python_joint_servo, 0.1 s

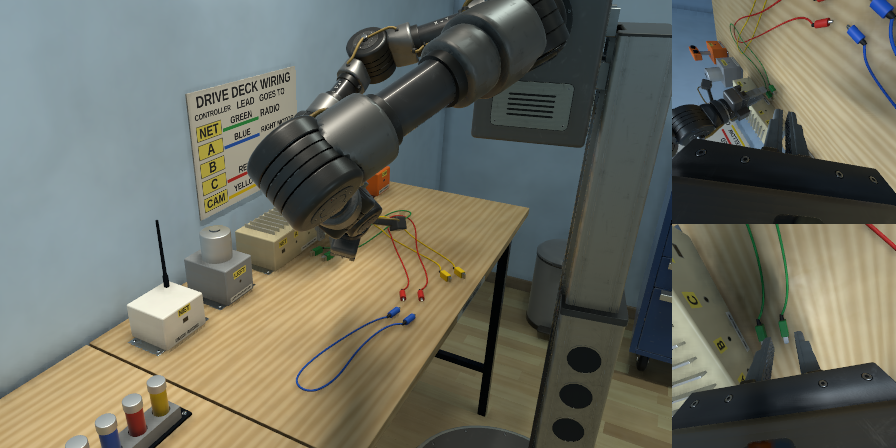R joints 75 -6 -125 66 -62 -1 94, 487 -56 63, -4 -13 -99, -95 30 -1, 30. L joints 58 57 -115 128 -1 -23 125, 355 153 174, 29 -68 -67, 2 71 -71, 6. Torso joints 934. Base. Camera 11 1101 681, 33 -84 -42, -93 -36 0
right.servo_j([1.304, -0.105, -2.175, 1.146, -1.079, -0.019, 1.638])
right.gripper.move(0.030)
left.servo_j([1.019, 0.998, -2.001, 2.226, -0.021, -0.405, 2.181])
left.gripper.move(0.006)
torso.move(0.934)
base.move(0.000, 0.000, 0.000)

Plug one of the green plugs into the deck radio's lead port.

right.servo_j([1.305, -0.104, -2.174, 1.148, -1.079, -0.020, 1.639])
left.servo_j([1.021, 0.998, -2.001, 2.226, -0.024, -0.402, 2.185])
left.gripper.move(0.008)
